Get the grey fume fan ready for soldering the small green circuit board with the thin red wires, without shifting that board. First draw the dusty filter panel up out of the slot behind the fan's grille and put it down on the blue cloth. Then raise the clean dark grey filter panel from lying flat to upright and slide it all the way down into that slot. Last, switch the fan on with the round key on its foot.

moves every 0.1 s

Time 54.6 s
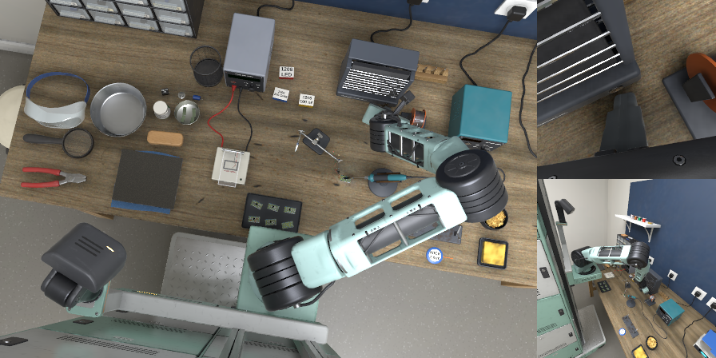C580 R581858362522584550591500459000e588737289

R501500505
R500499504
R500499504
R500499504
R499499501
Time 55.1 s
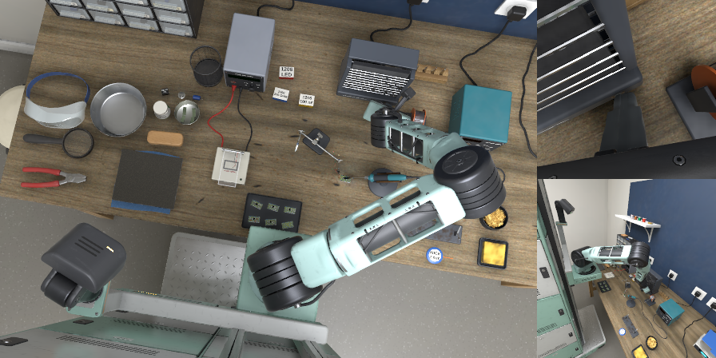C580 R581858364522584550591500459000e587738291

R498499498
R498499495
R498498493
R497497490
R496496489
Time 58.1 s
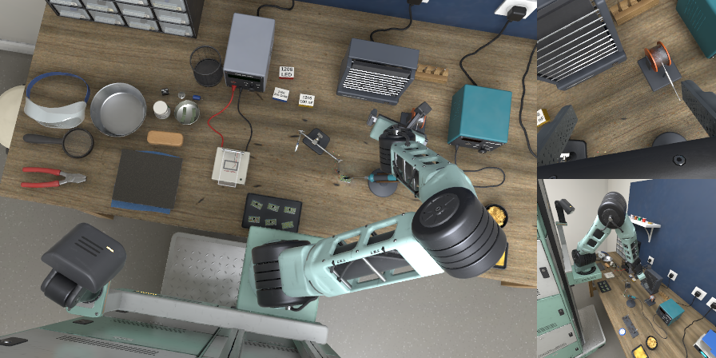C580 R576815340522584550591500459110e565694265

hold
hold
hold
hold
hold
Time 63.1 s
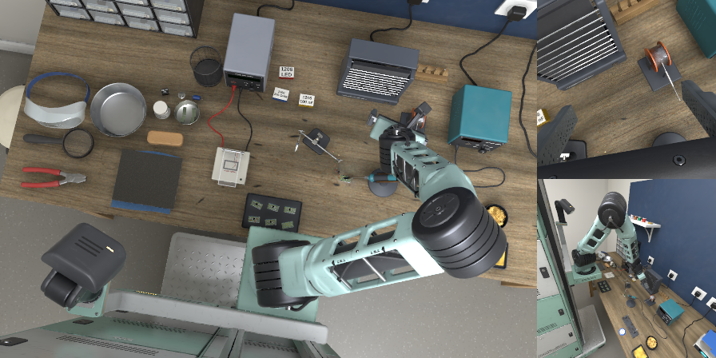C580 R576815340522584550591500459110e565694265

hold
hold
hold
hold
hold
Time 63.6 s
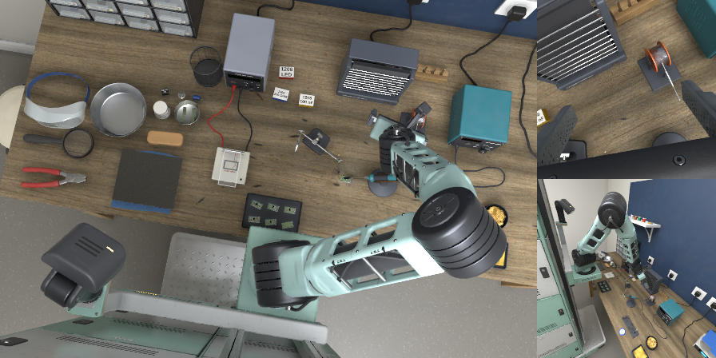C580 R576815340522584550591500459110e565694265

hold
hold
hold
hold
hold
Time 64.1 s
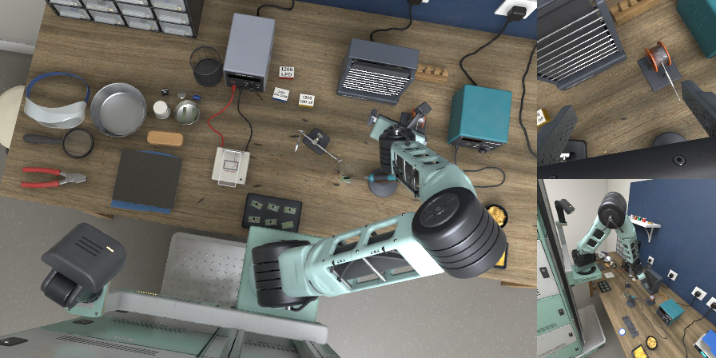C580 R576815340522584550591500459110e565694265

hold
hold
hold
hold
hold
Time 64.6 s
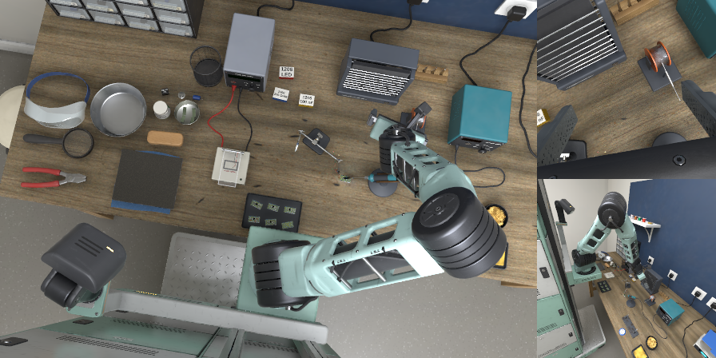C580 R576815340522584550591500459110e565694265

hold
hold
hold
hold
hold
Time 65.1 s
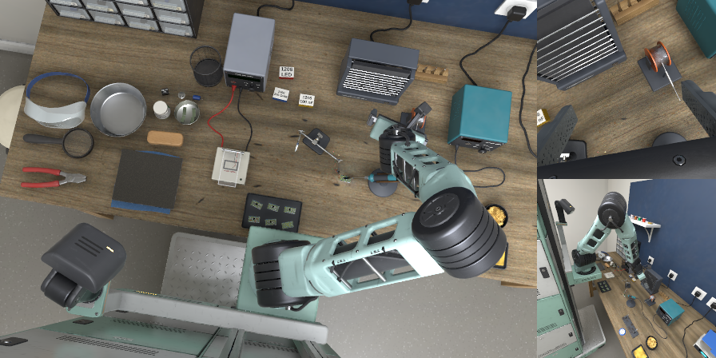C580 R576815340522584550591500459110e565694265

hold
hold
hold
hold
hold
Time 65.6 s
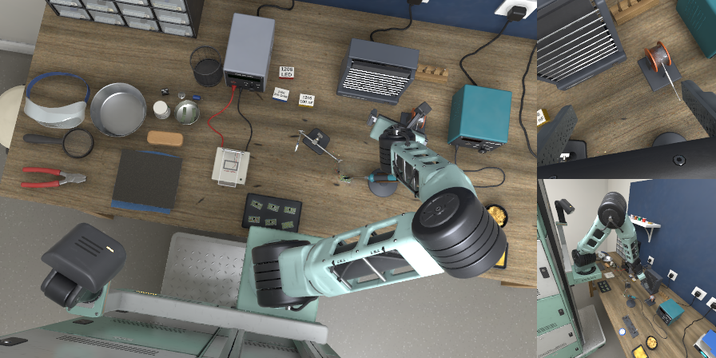C580 R576815340522584550591500459110e565694265

hold
hold
hold
hold
hold
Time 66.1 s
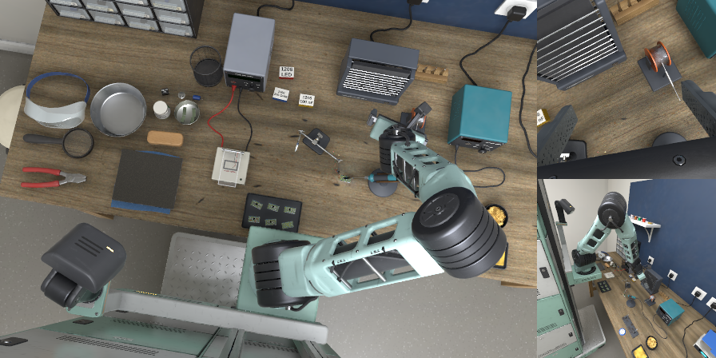C580 R576815340522584550591500459110e565694265

hold
hold
hold
hold
hold
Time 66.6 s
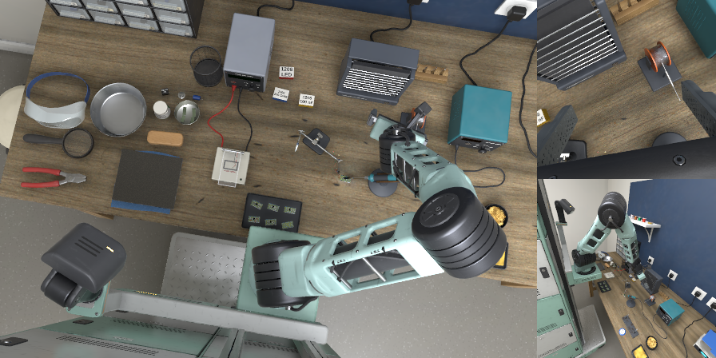C580 R576815340522584550591500459110e565694265

hold
hold
hold
hold
hold
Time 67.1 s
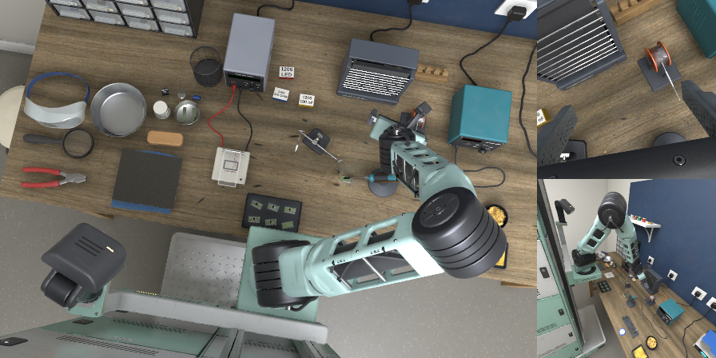C580 R576815340522584550591500459110e565694265

hold
hold
hold
hold
hold
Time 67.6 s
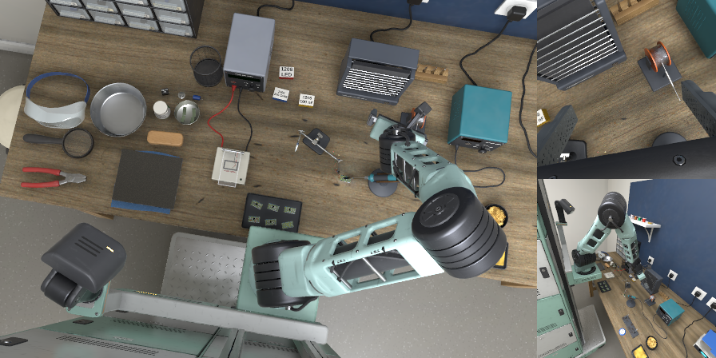C580 R576815340522584550591500459110e565694265

hold
hold
hold
hold
hold
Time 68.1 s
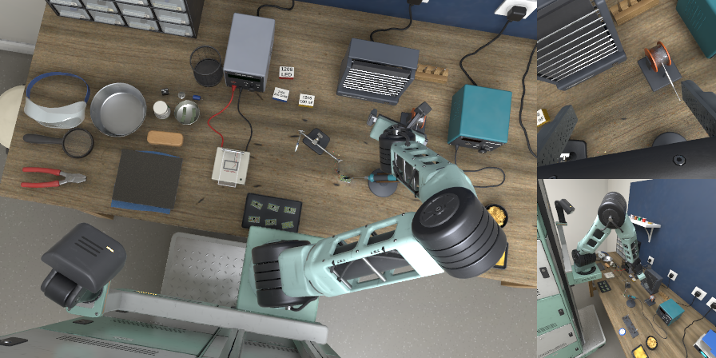C580 R576815340522584550591500459110e565694265

done
